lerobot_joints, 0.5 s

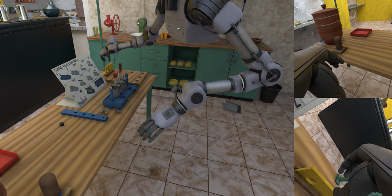R joints 3 49 65 11 -47 21, 399 -768 165, -22 -40 -89, 87 -49 0, 30, tips 15 24 124, 22 69 126, 5 69 125, -11 40 66, -27 38 60. L joints -51 14 135 0 -34 46, 259 279 175, 25 -35 -90, -91 -39 -10, 96, tips 15 12 123, 26 -105 124, 5 -106 125, -16 -106 122, -40 -102 103. Torso joints 562. Base. Camera 426 854 645, -21 -85 -48, -97 24 1
{"right_j1.pos": 2.8, "right_j2.pos": 48.7, "right_j3.pos": 64.5, "right_j4.pos": 11.2, "right_j5.pos": -46.7, "right_j6.pos": 20.9, "right_grip.pos": 31, "right_thumb_x.pos": 14.9, "right_thumb_y.pos": 24.3, "right_thumb_z.pos": 124.4, "right_index_x.pos": 22.5, "right_index_y.pos": 69.2, "right_index_z.pos": 125.7, "right_middle_x.pos": 5.0, "right_middle_y.pos": 68.9, "right_middle_z.pos": 125.4, "right_ring_x.pos": -11.3, "right_ring_y.pos": 40.3, "right_ring_z.pos": 66.3, "right_little_x.pos": -27.0, "right_little_y.pos": 37.6, "right_little_z.pos": 59.7, "left_j1.pos": -51.3, "left_j2.pos": 14.2, "left_j3.pos": 134.8, "left_j4.pos": 0.2, "left_j5.pos": -34.3, "left_j6.pos": 45.6, "left_grip.pos": 100, "left_thumb_x.pos": 15.0, "left_thumb_y.pos": 12.0, "left_thumb_z.pos": 123.1, "left_index_x.pos": 25.9, "left_index_y.pos": -105.5, "left_index_z.pos": 124.4, "left_middle_x.pos": 5.0, "left_middle_y.pos": -106.2, "left_middle_z.pos": 125.3, "left_ring_x.pos": -16.1, "left_ring_y.pos": -106.3, "left_ring_z.pos": 121.7, "left_little_x.pos": -39.7, "left_little_y.pos": -102.0, "left_little_z.pos": 103.2, "t1.pos": 562.2, "forward.pos": 0.0, "left.pos": 0.0, "turn_left.pos": 0.0}

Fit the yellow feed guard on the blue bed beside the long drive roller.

{"right_j1.pos": 6.9, "right_j2.pos": 44.1, "right_j3.pos": 54.9, "right_j4.pos": 7.1, "right_j5.pos": -40.0, "right_j6.pos": 19.0, "right_grip.pos": 31, "right_thumb_x.pos": 15.2, "right_thumb_y.pos": 23.8, "right_thumb_z.pos": 124.4, "right_index_x.pos": 22.5, "right_index_y.pos": 68.8, "right_index_z.pos": 125.2, "right_middle_x.pos": 5.0, "right_middle_y.pos": 69.0, "right_middle_z.pos": 125.5, "right_ring_x.pos": -11.3, "right_ring_y.pos": 40.3, "right_ring_z.pos": 66.5, "right_little_x.pos": -27.0, "right_little_y.pos": 37.6, "right_little_z.pos": 60.4, "left_j1.pos": -51.3, "left_j2.pos": 14.2, "left_j3.pos": 134.8, "left_j4.pos": 0.2, "left_j5.pos": -34.3, "left_j6.pos": 45.6, "left_grip.pos": 100, "left_thumb_x.pos": 15.0, "left_thumb_y.pos": 12.0, "left_thumb_z.pos": 123.1, "left_index_x.pos": 25.9, "left_index_y.pos": -105.4, "left_index_z.pos": 124.4, "left_middle_x.pos": 5.0, "left_middle_y.pos": -106.2, "left_middle_z.pos": 125.3, "left_ring_x.pos": -16.1, "left_ring_y.pos": -106.3, "left_ring_z.pos": 121.7, "left_little_x.pos": -39.7, "left_little_y.pos": -102.0, "left_little_z.pos": 103.2, "t1.pos": 562.2, "forward.pos": 0.1, "left.pos": 0.2, "turn_left.pos": 0.0}
